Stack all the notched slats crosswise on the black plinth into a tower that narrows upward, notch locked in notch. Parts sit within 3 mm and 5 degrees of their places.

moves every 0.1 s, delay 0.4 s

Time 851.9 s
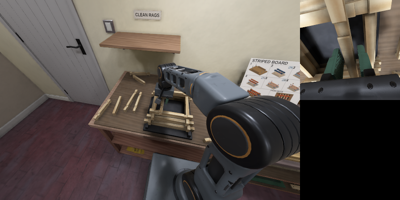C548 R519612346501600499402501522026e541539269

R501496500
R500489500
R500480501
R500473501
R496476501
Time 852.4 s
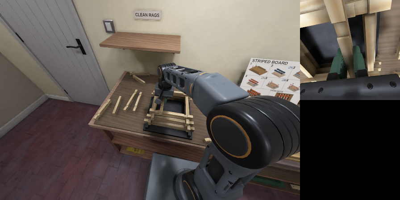C548 R519612346501600499402501522015e541539269

R489486501
R484501502
R484513503500499501500
R488516502
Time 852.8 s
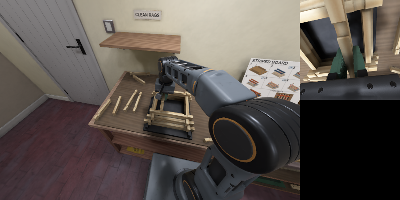C548 R519603347501600499402501522015e542539268

R494509501
hold
hold
R501506500
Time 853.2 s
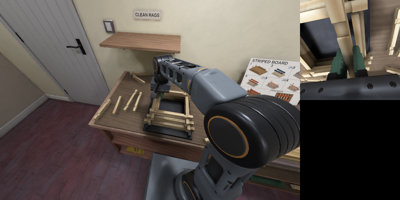C548 R513604348501600499402501521015e540539269

R501513500
R501516500
R500513500500500499500
R500510500
R500508500
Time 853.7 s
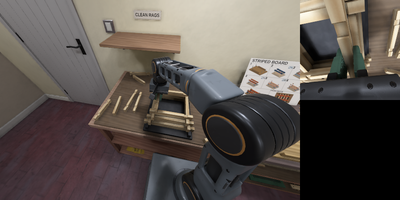C548 R512606348500600499402500521015e540539270

R501505500
hold
hold
R500501500500500500526
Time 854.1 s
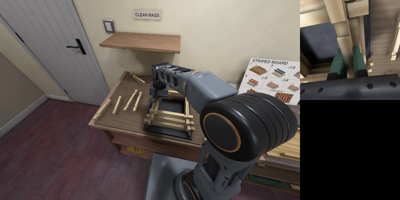C548 R512612348501600499402501521015e539540272

hold
hold
hold
hold
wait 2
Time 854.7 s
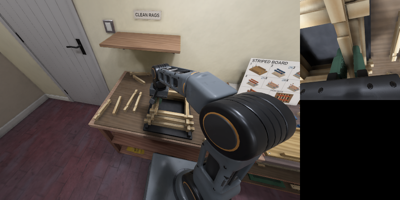C548 R512613348501600499402501521015e539540272

hold
R500494500
R500484500
R500475500
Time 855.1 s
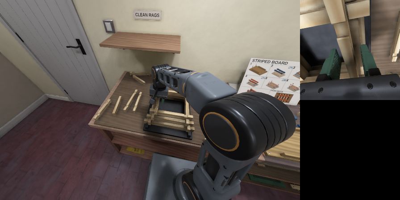C548 R512613348501600499402501521041e539540272

R500470499
R500471499
R500475500
R500483501
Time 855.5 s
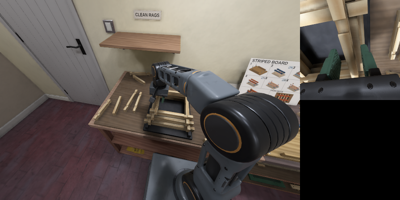C548 R512609348501600499402501521041e539540271

hold
hold
hold
hold
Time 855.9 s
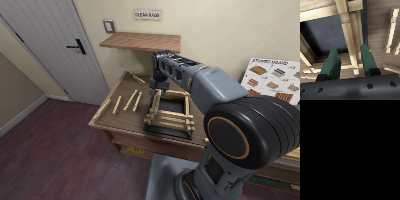C548 R512598348501600500402501521041e540539269

B500500499
B496500492
B490500477
R501499499 B483501459
B478501444
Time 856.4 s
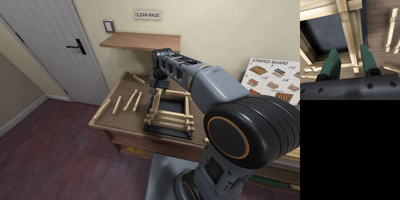C548 R512597348501600500402501521041e540539269

B474502435
R501500499 B471502431
R501500500 B471502431
B472502436
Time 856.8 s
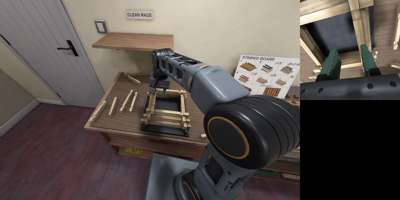C548 R513597348501600499402501521041e539539270

B476501443
B481501455
R499500500 B488500469
B494500484
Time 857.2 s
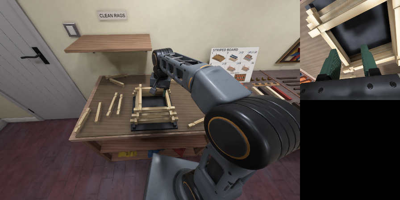C548 R513597348501600500402501521041e540539271

R499500500 B498500494
B499500492
B498500485
R500500500 B497500478
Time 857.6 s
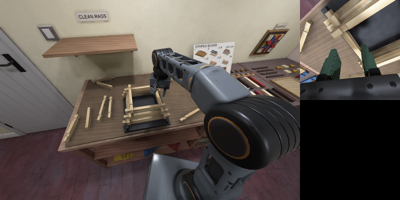C548 R513597348501600500402501521041e540539269

B496500473
B495500468
R501500500 B494500462
B493501456
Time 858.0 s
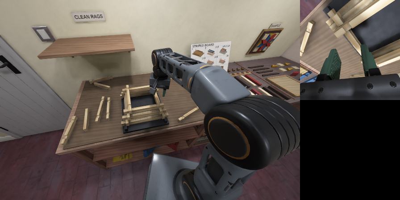C548 R513597348501600499402501521041e540539269

B493501452
B492501447
B491501443
R501500500 B490501438
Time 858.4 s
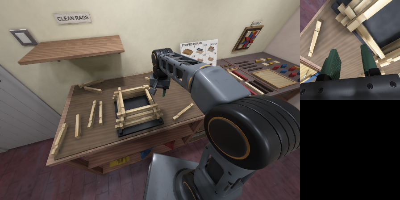C548 R513597348501600499402501521041e540539269

B489501433
B489501430
B488501427
B488501424
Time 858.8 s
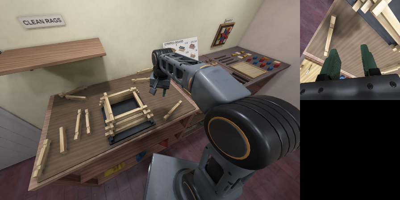C548 R513597348501600499402501521041e539539269

B487501420
B487501417
B487502416
B487502414
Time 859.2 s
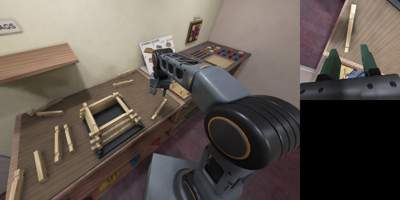C548 R513597348501600499402501521041e539539269

R500500501500501500500 B486502413
B486502413
R500500500 B486502413
B486502411
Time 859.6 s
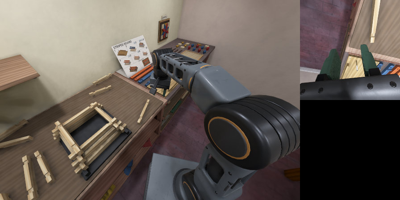C548 R513597348501600499402501521041e539539270

B486502413
B486502414
B487502415
B487502416
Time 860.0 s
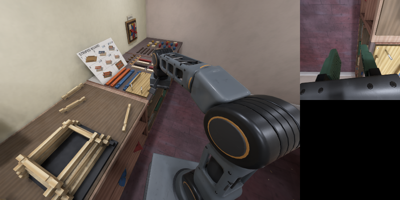C548 R513597348501600499402501522041e539539270

B488502418
B488502421
B488502424
B489502426
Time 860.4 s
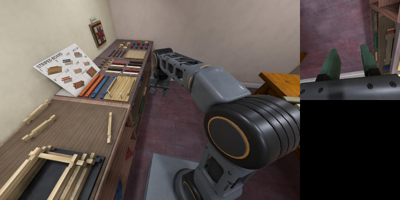C548 R513597348501600499402501522041e539539270

B489502429
B490502434
B491502439
B492502443
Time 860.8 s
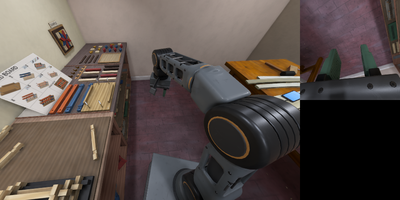C548 R513597348501600499402501522041e539539270

R500500500 B492502446
B492502451
B494502458
R499500500 B495502464
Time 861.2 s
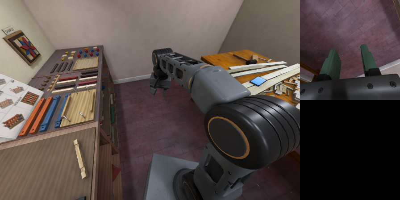C548 R513597348501600499402501522041e540539269

B496502468
R500500500500499500500 B496502473
R500500500 B497502479
B498502485
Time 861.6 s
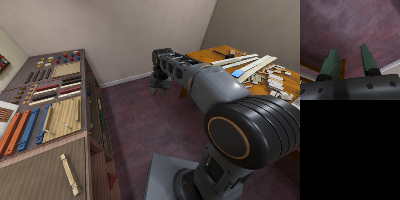C548 R513597348501600499402501522041e540539269

R499500500 B499502491
B500502497
B499502502
B498502509
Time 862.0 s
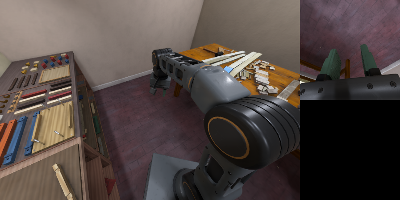C548 R513597348501600499402501521041e540539269

B497502517
B496502526
B495502532
R499499499 B494501537
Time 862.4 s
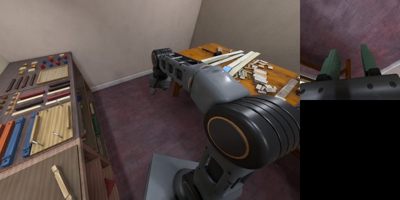C548 R512597348501600499402501521041e540539269

B493501544
B492501549
B491501555
B490501560
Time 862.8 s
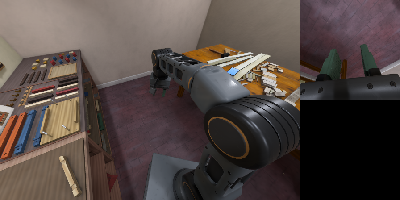C548 R512597348501600499402501521041e540539269

B489501566
B489501572
B488501577
B487501580
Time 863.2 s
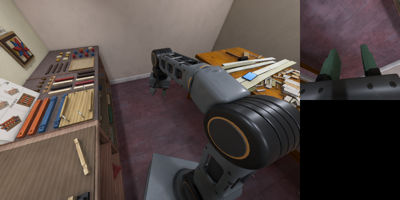C548 R512597348501600499402501521041e541539269

R500500500 B487501584
R499500499 B487501589
B486501590
B485501591
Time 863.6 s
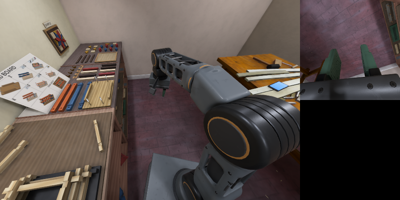C548 R512597348501600499402501521041e541539270

B485501595
B485500598
B485500598
B485500598
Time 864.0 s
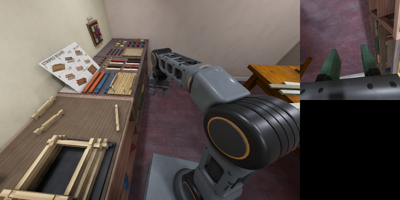C548 R512597347501600499402501521041e541539270

B486500597
B486500597
B486500596
B486500595
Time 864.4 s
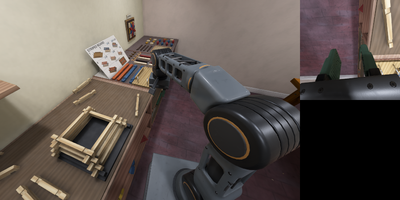C548 R512597348501600499402501521041e541539270

B486500594
B486500591
B486500589
B487500586
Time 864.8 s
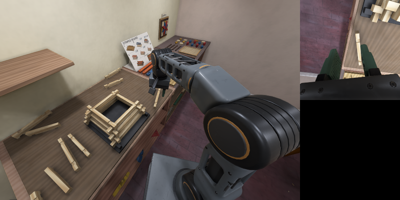C548 R512597348501600499402501521041e541539270

B488500582
B489501578
B489501574
R501500500 B489501569
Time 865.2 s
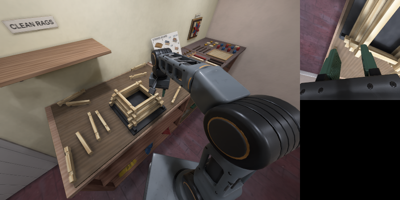C548 R512597347501600499402501521041e541539270

B490501564
B491501559
B492501554
B492501547
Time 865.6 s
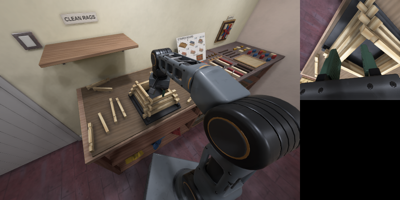C548 R512597347501600499402501521041e541539270

B493501541
B494501534
R501500501 B495501528
B496501521
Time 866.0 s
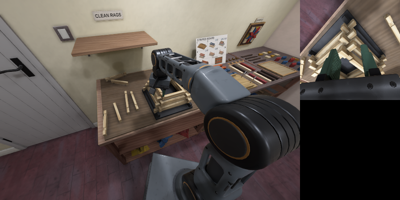C548 R512597348501600499402501521041e541539269

B496501514
R501500500 B498501507
B501501506
B509502515
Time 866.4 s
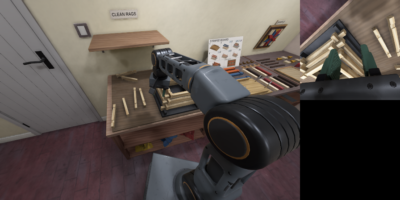C548 R512597348501600499402501521041e540539269

B518502529
R499500501 B528502541
R499500501 B535502547
B540503555
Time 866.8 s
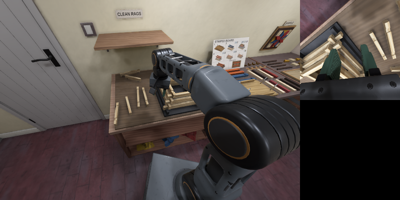C548 R513597348501600499402501521041e540539269

R499501500 B542503561
B542502561
R500500500 B539502557
B534501551
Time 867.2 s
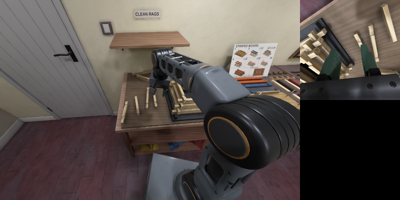C548 R512597348501600499402501521041e540539267

B527501540
B517500524
R501500499 B508500509
hold
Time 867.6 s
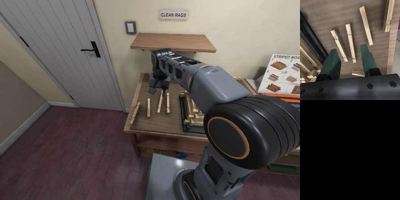C548 R512597348501600499402501521041e540539267

R501499500
hold
R500500500
hold
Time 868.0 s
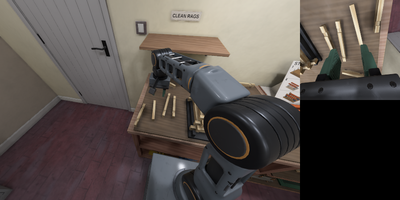C548 R512597348501600499402501521041e540539269

hold
hold
hold
hold
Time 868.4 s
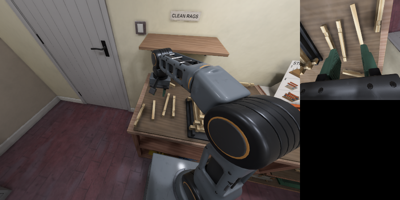C548 R512597348501600499402501521041e540539269

B502500500
B508500500
B513500499
B512500497
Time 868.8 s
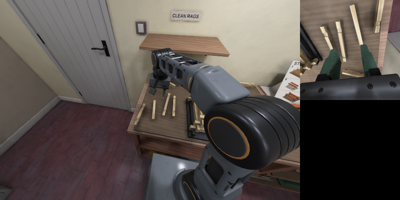C548 R512597348501600499402501521041e540539269

hold
hold
hold
hold
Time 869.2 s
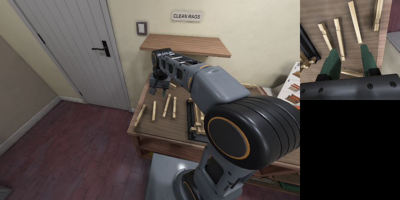C548 R512597348501600499402501521041e540539268

R511506501 B500500500
R521514503
R526525508500502500500
R525533513500504500500
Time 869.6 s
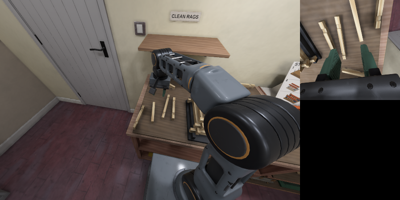C548 R512597348501600499402501521041e540539269

R521540518500505500500
R518544521500505500500
R512545517500504499500
R508545512501504499500
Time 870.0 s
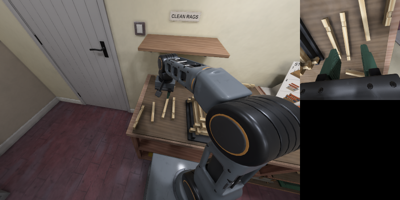C548 R520604350501600499403501523041e541539270

R505540506501503500500
R502533503
R501518501
R500507500
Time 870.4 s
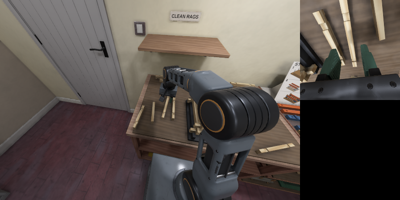C548 R527623357501600499404501529041e541542279

hold
hold
R499507500
R500516501
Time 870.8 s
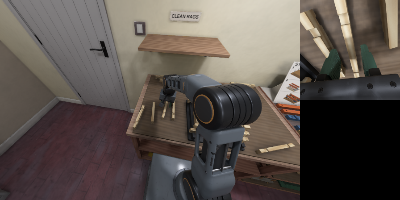C548 R528634358501600499405501531041e541545285

R500520501
R500518500
R500515499
R500512500
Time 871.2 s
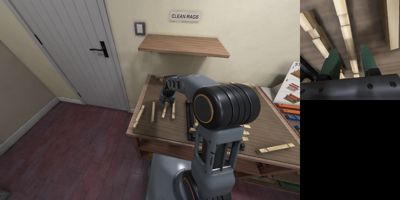C548 R528636358501600500405501531041e540545286

R500507500
hold
R500500500
hold
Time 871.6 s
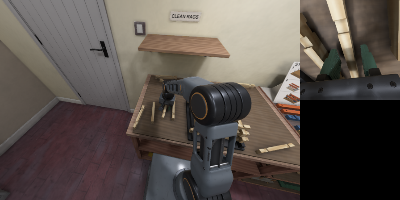C548 R528643358501600499405501531041e540547289

R500500500500500500460
hold
hold
hold
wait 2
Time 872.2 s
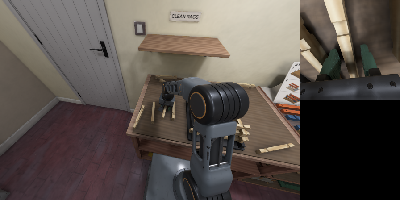C548 R528644358501600499405501531041e540547290

hold
hold
R500497500
R501486500
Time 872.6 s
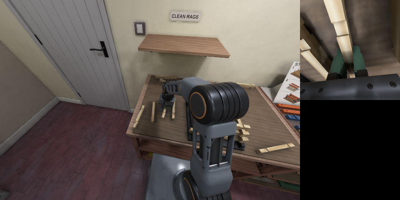C548 R528644358501600499405501531016e540547290

R502471500
R504458499
R506450498
R512448496500499500500
R520448494500498500500
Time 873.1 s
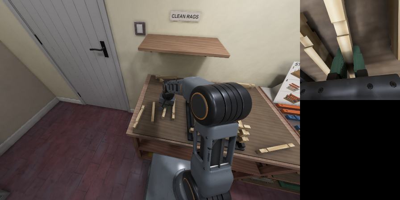C548 R528641358501600500405501531015e540547289

R530454491
R538462489500498500500
R546474487
R551482485499498499500
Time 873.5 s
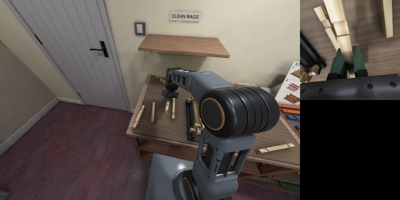C548 R532620357501600500405501530015e542542280

R553486484
R553486483500498499500
R553488482
R552489481500498500500
